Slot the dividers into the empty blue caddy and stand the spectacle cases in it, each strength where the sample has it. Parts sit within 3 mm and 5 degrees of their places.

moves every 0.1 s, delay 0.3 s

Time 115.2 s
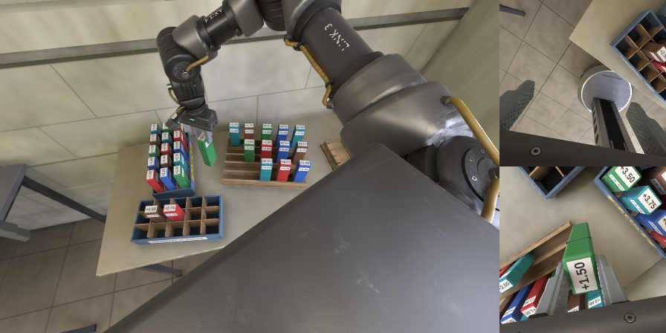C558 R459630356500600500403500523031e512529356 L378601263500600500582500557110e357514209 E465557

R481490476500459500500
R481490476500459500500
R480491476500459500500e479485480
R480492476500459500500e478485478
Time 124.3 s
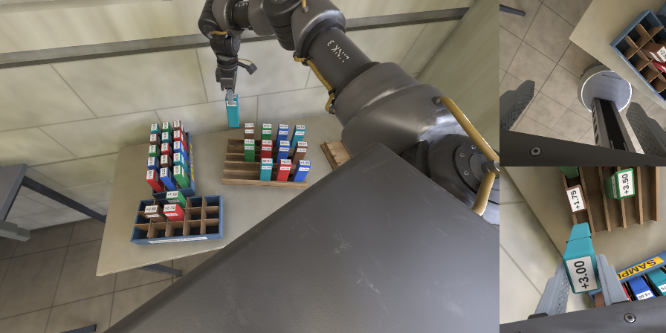C558 R482623406500600501495501400031e524536362 L378601263500600500582500557110e357514209 E465557

R479489440500498500500e504480496
R478493439500498500500e495480493
R477496438499497500500e488485492
R477498438499497500500
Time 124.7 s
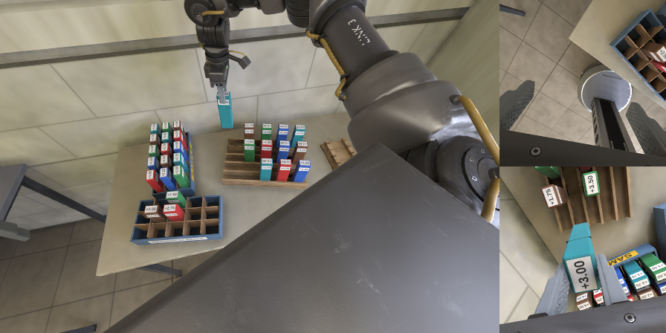C558 R475614387500600501497501400031e528527361 L378601263500600500582500557110e357514209 E465557

R477500438499498500500
R477501438499498500500
R478503439499497500500
R478505438499497500500
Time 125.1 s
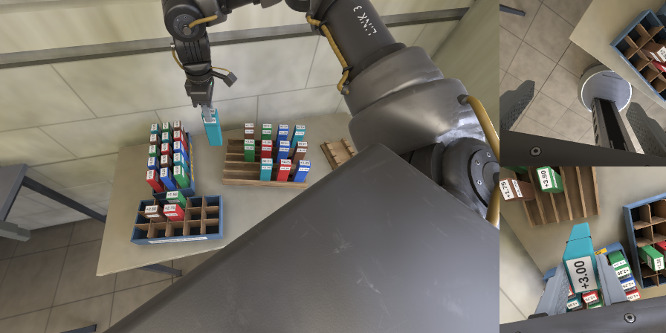C558 R465612361500600501500501400031e522523358 L378601263500600500582500557110e357514209 E465557

R478508438500497500500
R478510440500498500500e461504480
R480513445499498500500
R483517451
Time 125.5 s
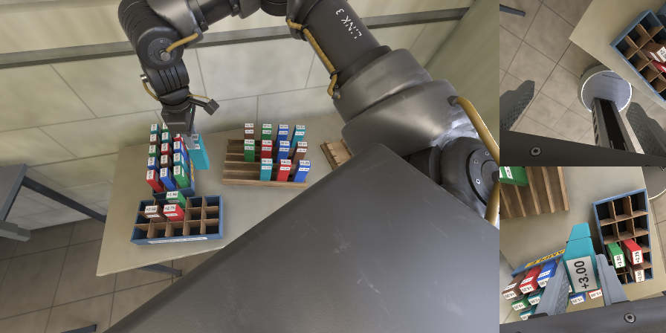C558 R456614335500600500504500400031e507524352 L378601263500600500582500557110e357514209 E465557

R488519466
R494517482
R498511493
hold
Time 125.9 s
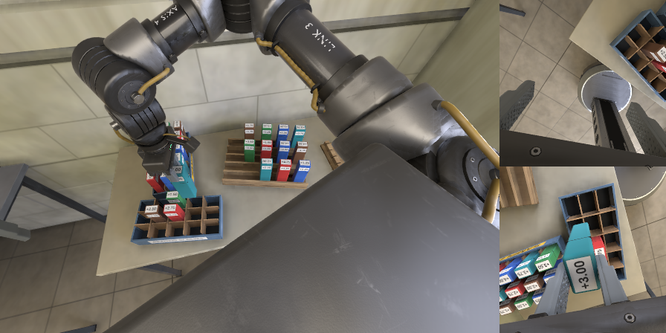C558 R447621312501600500507500400031e493529344 L378601264500600500582500557110e357514209 E465557

hold
hold
R501511500
R501524500500499500500
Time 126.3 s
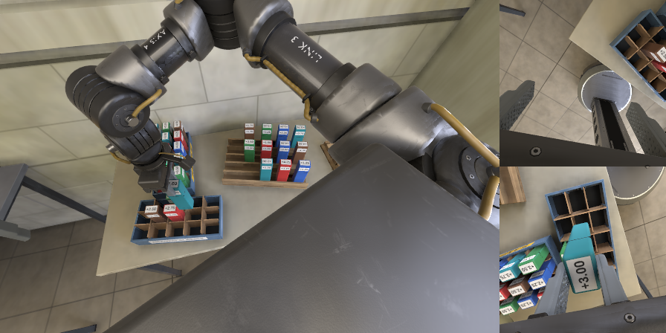C558 R446624310500600500506500400031e491531343 L378601263500600500582500557110e357514209 E465557

R501540500
R500552501
R500559500
R500559500e492541495
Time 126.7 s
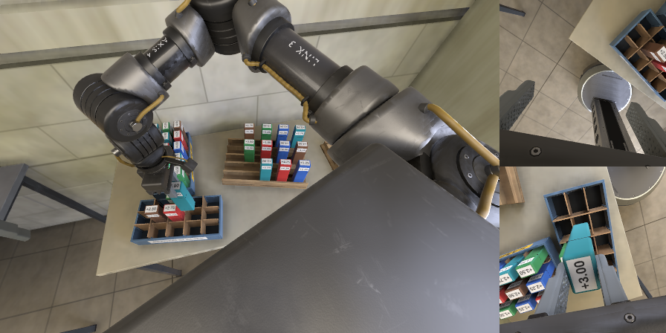C558 R447631310500600500507500400031e489538344 L378601264500600500582500557110e357514209 E465557

R501551500e493537494
R501541500e496531495
R501528500
R501518500
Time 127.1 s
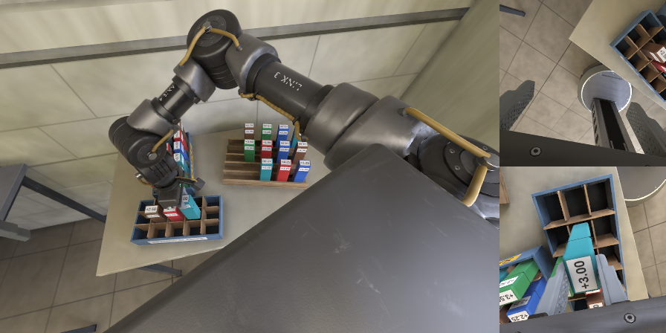C558 R447658310501600500507499400031e486556342 L378601263500600500582500557110e357514209 E465557

R500508500
R500503499500500500510
R500500500500500500508
hold
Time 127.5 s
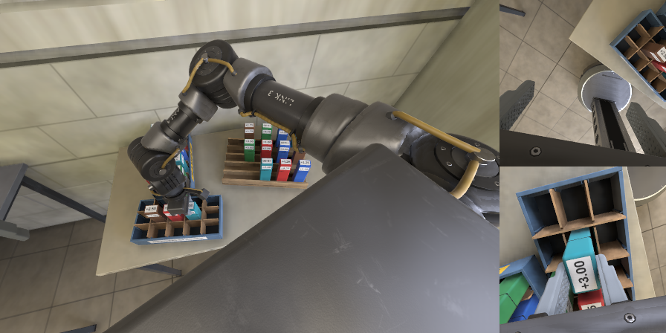C558 R447667310500600500507500400031e486562341 L378601263500600500582500557110e357514209 E465557

hold
hold
R500500500
hold
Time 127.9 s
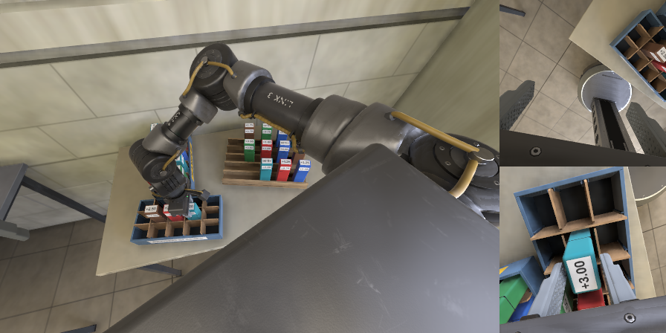C558 R447667310500600500507500400039e486563341 L378601264500600500582500557110e357514209 E465557

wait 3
R500488500
R501476501500500500519
R507468504
R516466508
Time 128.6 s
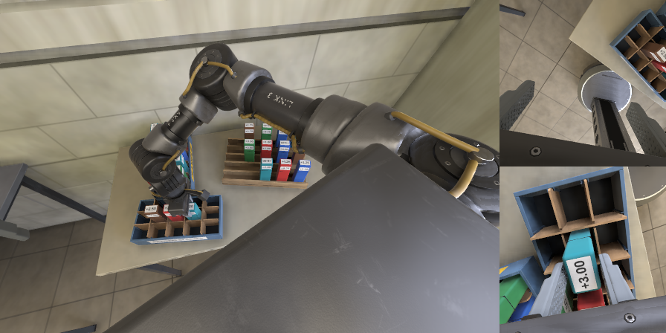C558 R447665310500600500507500400039e486561341 L378601263500600500582500557110e357514209 E465557

R533471516500501500500
R548477525500502500500
R556484529500503500500
R558488530e553484529
